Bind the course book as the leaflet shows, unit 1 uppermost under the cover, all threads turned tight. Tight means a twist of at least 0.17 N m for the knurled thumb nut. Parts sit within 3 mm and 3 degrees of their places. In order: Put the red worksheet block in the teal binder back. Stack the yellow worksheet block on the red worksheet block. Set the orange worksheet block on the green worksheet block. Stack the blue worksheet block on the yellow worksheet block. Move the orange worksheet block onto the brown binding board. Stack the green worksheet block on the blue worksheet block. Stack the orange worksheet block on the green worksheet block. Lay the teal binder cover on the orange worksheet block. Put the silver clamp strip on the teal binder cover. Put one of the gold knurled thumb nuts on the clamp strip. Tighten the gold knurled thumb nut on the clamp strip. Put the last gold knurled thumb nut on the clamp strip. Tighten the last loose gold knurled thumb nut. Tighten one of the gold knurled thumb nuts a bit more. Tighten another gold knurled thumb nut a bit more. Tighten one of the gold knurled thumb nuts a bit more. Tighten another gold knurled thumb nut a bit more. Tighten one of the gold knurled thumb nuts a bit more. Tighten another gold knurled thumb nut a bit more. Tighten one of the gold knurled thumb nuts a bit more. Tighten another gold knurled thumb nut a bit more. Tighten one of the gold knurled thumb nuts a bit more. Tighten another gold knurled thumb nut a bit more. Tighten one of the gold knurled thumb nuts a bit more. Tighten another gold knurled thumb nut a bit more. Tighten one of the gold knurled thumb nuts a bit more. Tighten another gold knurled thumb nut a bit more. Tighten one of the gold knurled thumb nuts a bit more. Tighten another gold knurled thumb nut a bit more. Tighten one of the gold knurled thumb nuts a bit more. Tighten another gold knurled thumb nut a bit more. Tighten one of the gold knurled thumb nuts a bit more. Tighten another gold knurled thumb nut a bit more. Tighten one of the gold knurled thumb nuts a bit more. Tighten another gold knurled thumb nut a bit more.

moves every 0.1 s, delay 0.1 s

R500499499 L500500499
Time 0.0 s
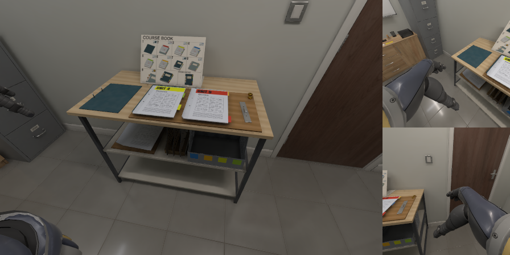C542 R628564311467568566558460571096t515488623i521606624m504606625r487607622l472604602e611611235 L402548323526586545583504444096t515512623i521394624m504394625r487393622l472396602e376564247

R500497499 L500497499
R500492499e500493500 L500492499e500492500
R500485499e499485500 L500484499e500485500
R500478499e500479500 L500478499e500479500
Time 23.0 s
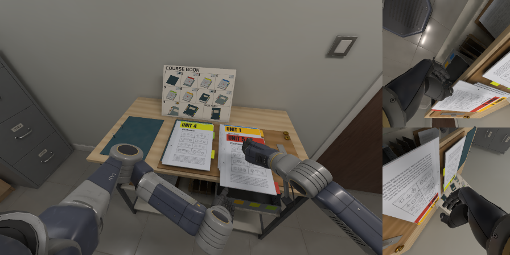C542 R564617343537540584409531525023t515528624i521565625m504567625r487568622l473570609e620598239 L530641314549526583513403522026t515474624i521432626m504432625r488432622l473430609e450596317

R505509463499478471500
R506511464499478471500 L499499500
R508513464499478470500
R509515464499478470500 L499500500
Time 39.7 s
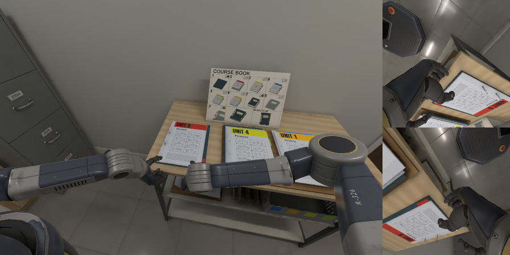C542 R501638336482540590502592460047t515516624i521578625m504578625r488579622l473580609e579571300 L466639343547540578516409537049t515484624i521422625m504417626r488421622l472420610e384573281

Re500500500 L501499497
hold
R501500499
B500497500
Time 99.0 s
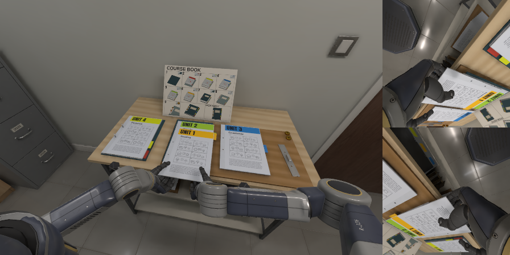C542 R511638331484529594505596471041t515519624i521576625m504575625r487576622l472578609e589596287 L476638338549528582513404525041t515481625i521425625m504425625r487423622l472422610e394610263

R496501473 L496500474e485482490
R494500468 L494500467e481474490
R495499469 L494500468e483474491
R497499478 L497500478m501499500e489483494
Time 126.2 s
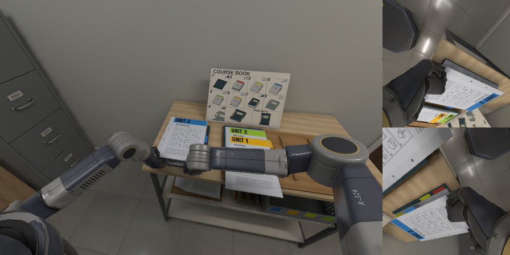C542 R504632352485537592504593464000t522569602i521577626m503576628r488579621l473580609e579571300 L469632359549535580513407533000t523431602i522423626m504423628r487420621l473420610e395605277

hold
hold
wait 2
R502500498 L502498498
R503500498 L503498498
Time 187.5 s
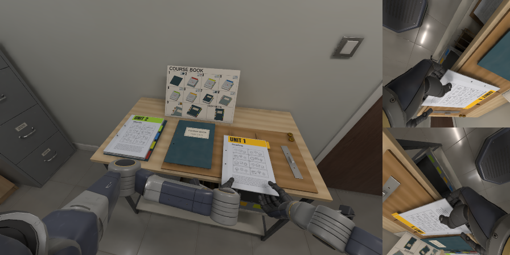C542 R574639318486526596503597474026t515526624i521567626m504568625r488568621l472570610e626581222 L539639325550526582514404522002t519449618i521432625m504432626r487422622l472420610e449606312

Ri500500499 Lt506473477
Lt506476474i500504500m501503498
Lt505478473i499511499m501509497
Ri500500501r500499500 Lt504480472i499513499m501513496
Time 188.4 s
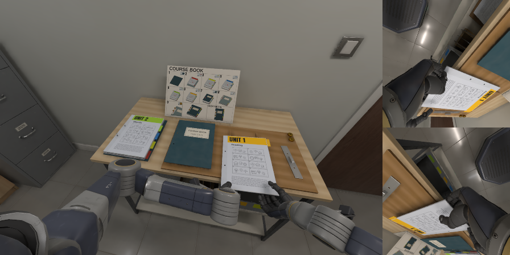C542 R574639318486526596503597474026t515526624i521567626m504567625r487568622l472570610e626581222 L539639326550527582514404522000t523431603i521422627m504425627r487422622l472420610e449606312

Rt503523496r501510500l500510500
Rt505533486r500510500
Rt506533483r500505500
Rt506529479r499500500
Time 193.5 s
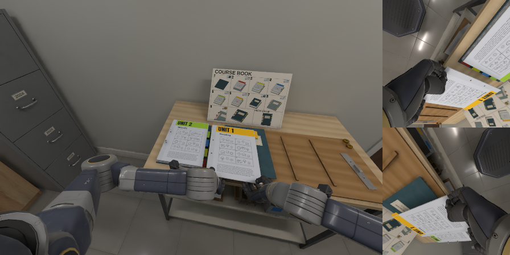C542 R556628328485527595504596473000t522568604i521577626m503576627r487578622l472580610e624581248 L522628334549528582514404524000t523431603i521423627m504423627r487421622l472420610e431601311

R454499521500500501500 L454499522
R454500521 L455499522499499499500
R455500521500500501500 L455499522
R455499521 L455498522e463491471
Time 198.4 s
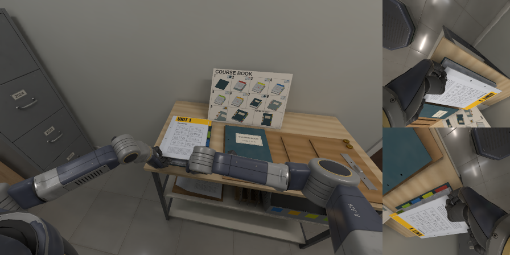C542 R506632354484532593507595469000t523569603i522577626m503576627r487577622l472580610e582587295 L471632360549530582511405528000t523431603i522423627m504423627r488421622l472420610e390592282

Lr500503499
Lr500506499
Lr500507499
R499499500 L501499499500499499500r500509499
R499499500500500502500 L501499500499499499500
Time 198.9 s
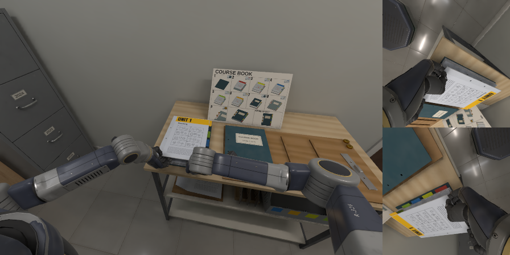C542 R506632353484531594507595470000t523569603i522577626m503576627r487577622l472580610e582587295 L471632360549530582511405528000t523431603i522423627m504423627r487420621l472420610e390592282

R500499500
hold
hold
hold
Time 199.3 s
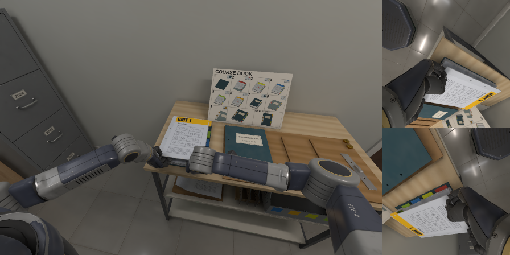C542 R506632354484532593507595469000t523569603i522577626m503576627r487577622l472580610e582587295 L471632360549531582512405529000t523431603i522423627m504423627r487420622l472420610e390592282

R499500498500501501500
L501500499500500499500
R500501499499500502500 L502501499499500499500
R500501500497500502500 L502501499497500499500
R500501500497500502500 L502500500497500499500
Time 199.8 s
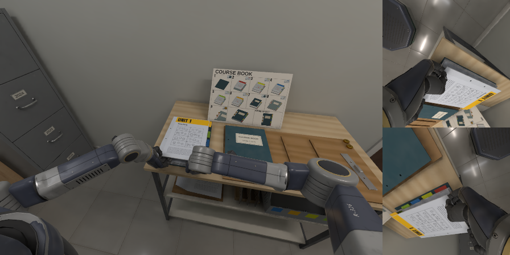C542 R506633354484534593506594467000t523569603i522577626m503576627r487577622l472580610e581587295 L471632360549532581512406530000t523431603i522423627m504423627r487420622l472420610e390591283

R500500500497500502500 L502500500497500499500r500502500
R500500500497500502500 L502500499497499499500r501503500
R499499500497500502500 L502500500497499499500r501505499
R499499500498500502500 L501500500497500500500r501507499
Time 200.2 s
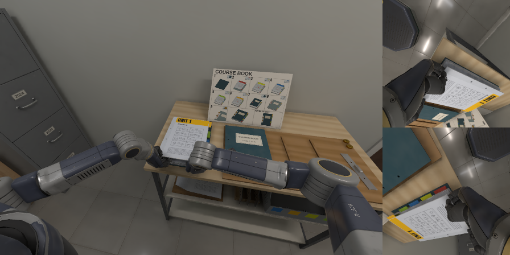C542 R506633354484538591506593463000t523569603i522577626m503575627r487577622l472580610e581587295 L471633360549536580512407534000t523431603i522423627m504423627r487420622l472420610e391590285

R499499499498500502500 L501500499497500500500r500509498
Lr500510498
hold
R500499499
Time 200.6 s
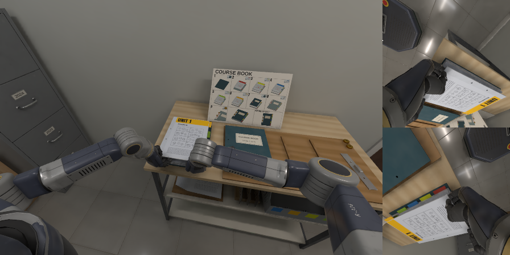C542 R506633354484540590505592460000t523569603i522578626m503575627r487578622l472580610e581587296 L471633361548539578513408538000t523431603i522423627m504424627r488420622l472420610e391589287

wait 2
R500498499502500501500 L501498498502500498500
R499497498505500500500 L501497497505500498500
R499497497507501500500 L501497497506499498500
R499496496506500500500 L501497497506499498500
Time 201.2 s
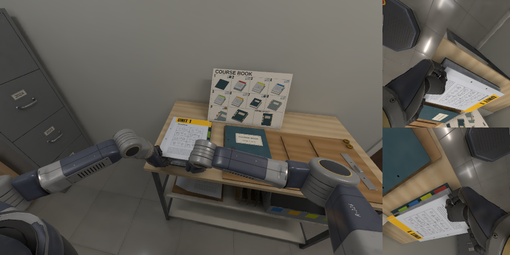C542 R506632354484536592506593464000t523569603i522577626m503576627r487578622l472580610e581587295 L471632360549535580513407533000t523431603i522423627m504423627r488420622l472420610e390590284

R500497498504500501500 L502497498504500498500
R500498499
hold
hold
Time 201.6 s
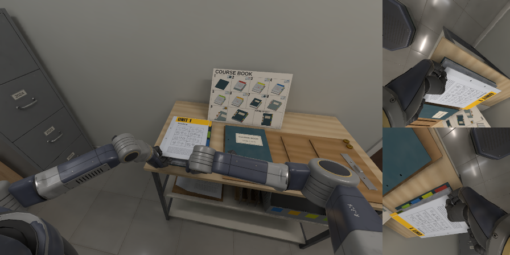C542 R506632354484532593506595468000t523569603i522577626m503576627r487578622l472580610e582587295 L471631360549531581512405529000t523431603i522423627m504423627r488421621l472420610e390591283

R500500499501500501500 L502499498
L502500498
R500500498
hold
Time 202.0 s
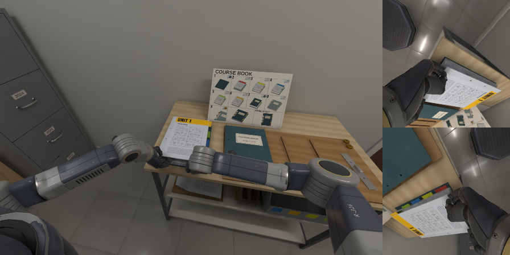C542 R506632354484532593507595468000t523569603i522577626m503576627r487577622l472580610e582587295 L471632360549531581512405529000t523431603i522423627m504423627r488421621l472420610e390591283

hold
R500499499
hold
R500500499 L502500499
R500501500499500502500 L502501499499499498500
R500501500498500502500 L502501500498499498500
R500500500497500502500 L502500500497500499500
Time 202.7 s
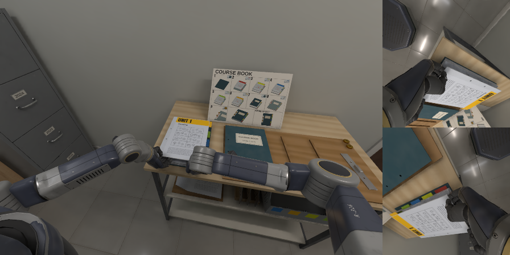C542 R506633354484534593506594467000t523569603i522577626m503576627r487577622l472580610e582587295 L472632360549532581512405530000t523431603i522423627m504423627r488421621l472420610e390591283

R500500500497500502500 L502499500496500500500r500502500
R500499500497500502500 L502499500496500499500r500503500
R500499500497500502500 L501500500497499499500r500504500
R499499500497500502500 L501500499497499499500r500507500
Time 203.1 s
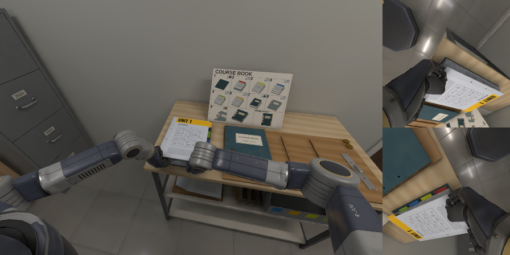C542 R506633354484538591506592462000t523569603i522578626m503575627r487577622l472580610e582587295 L472633360549537579513407535000t523431602i522423627m504423627r488419622l472420610e391590286

Lr500509499
Lr500511499
hold
hold
R500498499503500501500 L501499498502500499500
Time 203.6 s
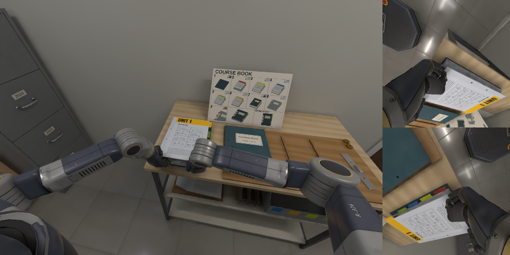C542 R506633354483540590505592460000t523569603i522578626m503575627r487578622l472580610e581587295 L472633361548538579513408537000t523431603i522423627m504423627r487420622l472420610e391589286

R500497498505500500500 L501497498505500498500
R499496497506500500500 L501497497506499498500
R499496497506501500500 L501496497506499498500
R500497498504501501500 L502497498504500498500
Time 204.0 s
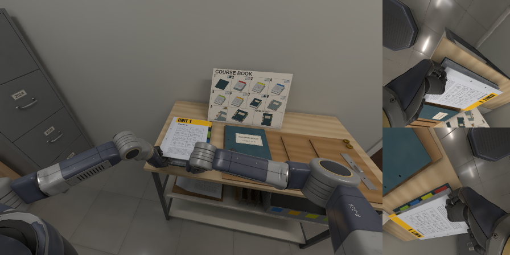C542 R506632354484535592506594466000t523569603i522578626m503576627r487578622l472580610e582587295 L472632360549534581512406532000t523431603i522423627m504423627r487421622l472420610e390591284

R499499498502500501500
L501499499
R500499499
hold
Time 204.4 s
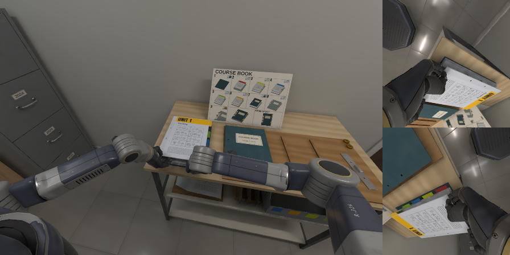C542 R506632354484532593507595469000t523569603i522578626m503576627r487577622l472580610e582587295 L472632360549531581512405529000t523431603i522423627m504423627r487421622l472420610e390591283

R499499499 L500499499
R497500499 L499499499
hold
hold
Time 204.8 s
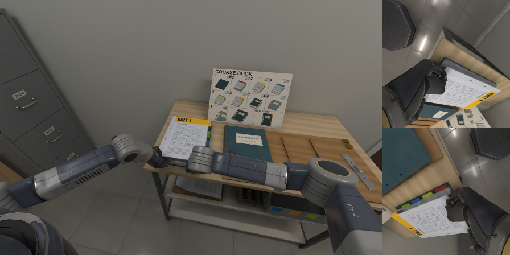C542 R505632354484532593507595469000t523569603i522578626m503576627r487577622l472580610e581587295 L471632360549531582512405529000t523431603i522423627m504423627r487421622l472420610e390591282

hold
R500500499500500502500 L502500500
R500501499499501502500 L502501500499500499500
R500501499498501502500 L502501500497500499500
R500501499497500502500 L502500500496500499500
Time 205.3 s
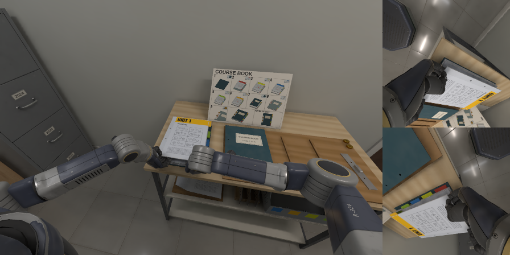C542 R505632354485534593506594467000t523569603i522578626m503576627r487578622l472580610e581587295 L471632360549532581512405530000t523431603i522423627m504423627r487421622l472420610e390591283

R500500500496500502500 L502500500496499499500
R500500500496500502500 L502500500496499499500
R500500500497500502500 L502499500497500499500r501502498
R500500500497500502500 L502499499497500499500
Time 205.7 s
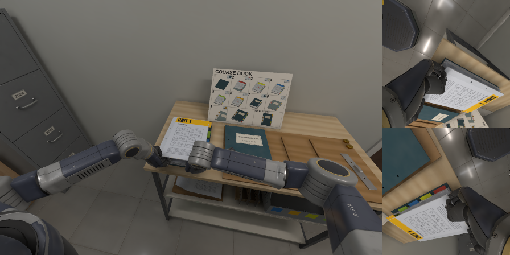C542 R506633354484539591506592462000t523569603i522578626m503575627r487578622l472580610e581587296 L471633361549537579513408536000t523431602i522423627m504423627r487420622l472420610e390589286

L502500499
Lr500506498
Lr500509498
Lr500511499
hold
R500498499503500501500 L501499498502500499500
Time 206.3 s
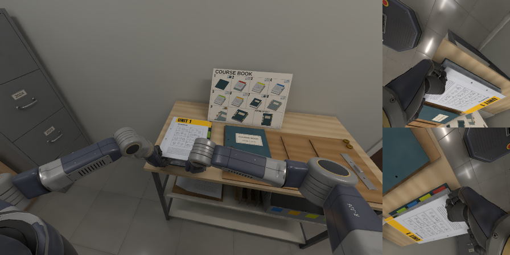C542 R506633354484541590505591460000t523569603i522578626m503575627r487578622l472580610e581587296 L471633361549539578513408538000t523431602i522423627m504423627r488420621l472420610e391589286

R500496498505500500500 L501497497505500498500
R500496497506501500500 L501497497506499498500
R499496497507501500500 L501497497506499498500
L501497498504500498500
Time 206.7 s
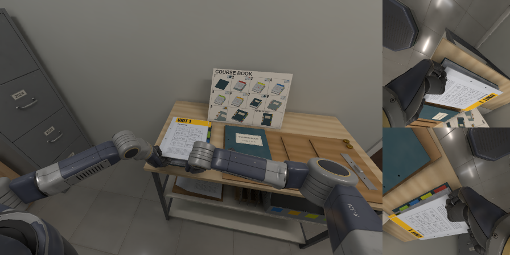C542 R505632354485535592506593465000t523569603i522578626m503576627r487578622l472580610e581587296 L471632360549534580512406532000t523431602i522423627m504423627r488420622l472420610e390590284

hold
hold
R502499499 L503499499
R502499500 L504500499500499498500
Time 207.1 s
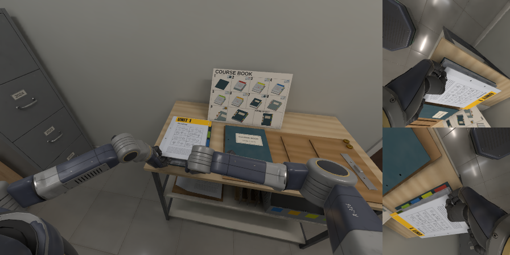C542 R505632354485533593507595468000t523569603i522578626m503576627r487578622l472580610e581587295 L471632360549531581512405529000t523431602i522423627m504423627r488421622l472420610e390591283

hold
L502499499
R500499499
hold
hold
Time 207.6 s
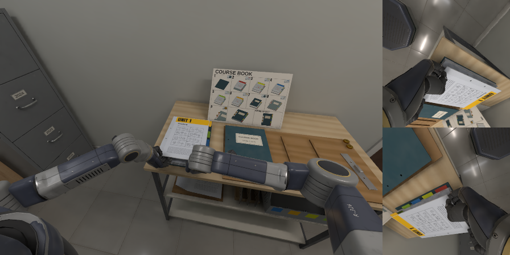C542 R506632354485533593507595468000t523569603i522578626m503576627r487578622l472580610e581587295 L471632360549531581511405530000t523431602i522423627m504423627r488421622l472420610e390591283

R500500499
R500501499 L501500500500500499500
R500501500499500502500 L501501500499500499500
R500501500498500502500 L501501500498500499500
R500501500498500502500 L502500500497499499500
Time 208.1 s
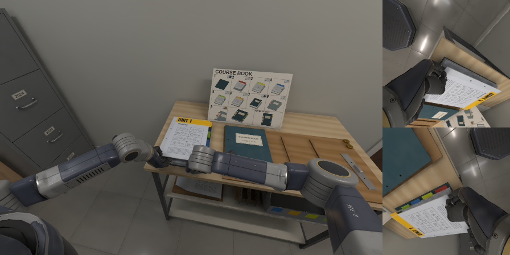C542 R506633354485534593506594467000t523569603i522578626m503576627r487578622l472580610e581587295 L471632361549533581512406531000t523431602i522423627m504423627r488420622l472420610e390591284

R500500500497500502500 L502499500497499499500
R500500500497500502500 L502500499497500499500r500502500
R500499500497500502500 L501500499497500499500r500503500
R500499499497500502500 L501500499497499499500r500505500
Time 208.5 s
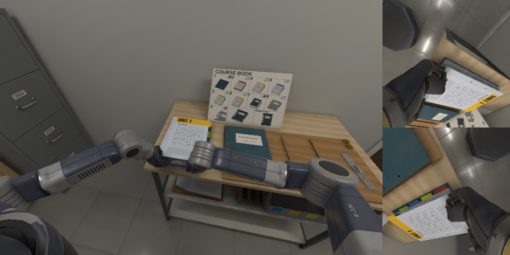C542 R506633355484538591505592462000t523569603i522578626m503575627r487578622l472580610e581587295 L471633361549537579513407535000t523431602i522423627m504423627r487420622l472420610e391589286

R500499500 L502500499497499500500r500507499
R500499500499500501500 Lr500509499
L501500499r500511498
R499499499 L501499499500500499500
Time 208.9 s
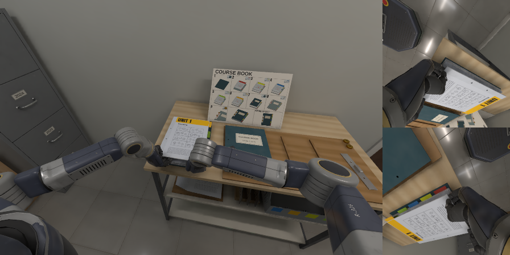C542 R506633355484540590505591460000t523569603i522578626m503575627r487578622l472580610e581587295 L472633361548539578513408538000t523431602i522423627m504424627r487420622l472420610e391589287

hold
hold
R500498498503500501500 L501499498502500498500r500503499
R500497497505500500500 L501498497505500498500r501504499
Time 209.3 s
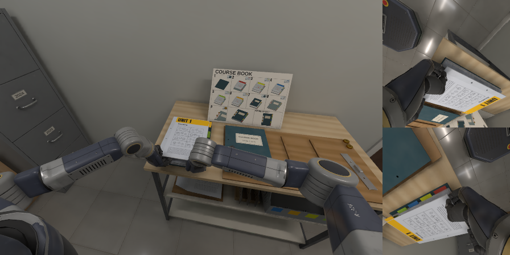C542 R506633355484540590505592460000t523569603i522578626m503575627r487578622l472580610e581587296 L471633361549539578513408537000t523431602i522423627m504424627r487420622l472420610e391588287

R499496497506501500500 L501497497507499498500r501506499
R499496497506501500500e500497501 L501496497506499498500r501508499
R500497498504500501500 L501497498504500498500r500510499
Lr500511499
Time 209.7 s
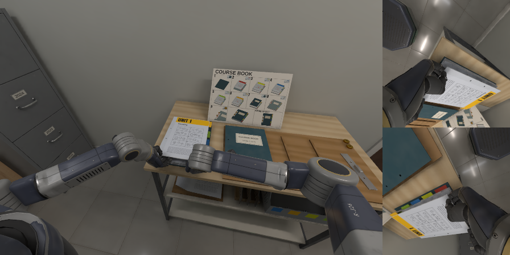C542 R506632354484533593506594468000t523569603i522578626m503576627r487578622l472580610e581586296 L471632361549531581512405529000t523431602i522423627m504423627r488420622l472420610e390591283

R500499499501500501500
hold
R500499498
R500499497 L501499497
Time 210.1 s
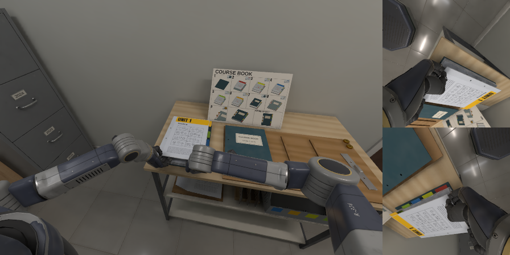C542 R506632354484533593507595468000t523569603i522578626m503576627r487578622l472580610e581586296 L471632360549531581512405529000t523431602i522423627m504423627r487421622l472420610e390591283

R500500496 L501499496
R500500497501500501500
hold
hold
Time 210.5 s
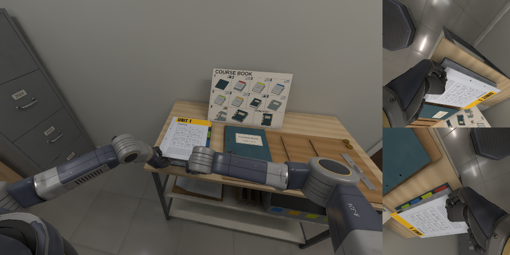C542 R506632353484532593507595468000t523569603i522578626m503576627r487577622l472580610e581586296 L471632360549531581512405529000t523431602i522423627m504423627r487421622l472420610e390591282

R500500499 L501500499500499498500
R500501499500500502500 L501501499
R500501499498500502500 L501501499498500499500
R500500500497501502500 L502500500497500499500r500501499
R500500500497500502500 L502500500496499499500r500502499
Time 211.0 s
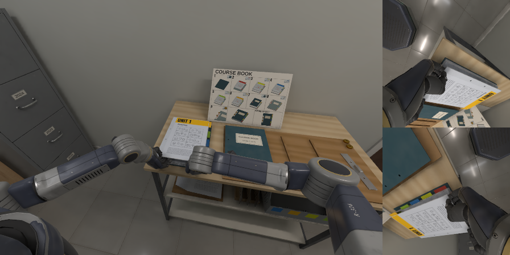C542 R506633354484535592506594466000t523569603i522578626m503576627r487578622l472580610e581586296 L471632360549533581512406531000t523431602i522423627m504423627r487421622l472420610e390591283

R500500500497500502500 L502500500496499499500r500504499
R500499500497500502500 L502500500497500499500r500506499
R500499500497500502500 L502499500497500499500r501508499
Lr501510499
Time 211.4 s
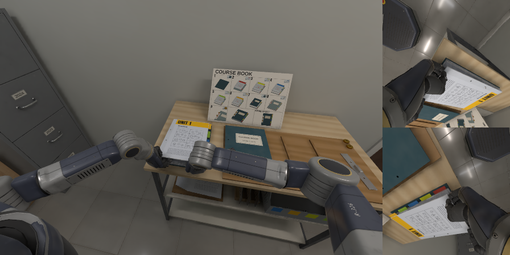C542 R506633354484539590506592461000t523569603i522578626m503576627r487578622l472580610e581586296 L471633360549538579512408536000t523431602i522423627m504423627r487420621l472420610e391589286

hold
hold
R500500499500500500500t502510489i500493500m500492498r500499500 L501499499500500500500t501491489i500507499m500508498r500501500
Rt500501500i500499500m500499500r500499500 Lt500500499i500501500m500501500r500499500
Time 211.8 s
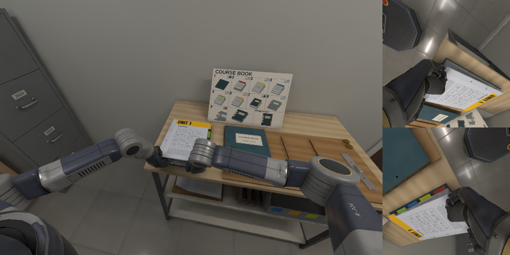C542 R506633354484540590506591460000t523569603i522578626m503576627r487578622l472580610e581586296 L471633360549539578513408538000t523431602i522423627m504423627r488420622l472420610e391589286

Rt500499500i500501500m500502500r500502500l500502500 Lt500501500i500498500m500498500r500498500l500498500
Rt500497501i500502500m500503500r500503500l500503500 Lt500502501i500497500m500497500r500497500l500497500
Rt500496501i500503500m500504500r500504500l500505500 Lt500503502i500496500m500496500r500496500l500495500
Rt497480511i500507499m500506499r500507500l500508500 L501500498t497520512i500495499m500494499r500493500l500492500
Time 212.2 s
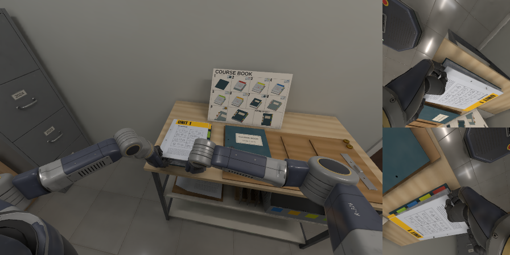C542 R505633354483540590505591460000t523566604i522581626m503579627r487581622l472583610e581586296 L472633360549539578513408538000t523433603i522419627m504420627r488416622l472417610e391589286

Rt495465517i499508499m501507498l500507499 Lt495534518i499495499r500494500l500493499
Rt494463517i499505499r500502499l500503500 Lt494536516i499498499m500495498r500498500l500497500
Rt496473510i499499500m502506499r500497499l500498500 L500500499t496529510i499503499r500502500l501502500
Rt497482505i500494500m501505499r500495500l500496500 L500500499500500501500t497519505i500506500r500505500l500504500
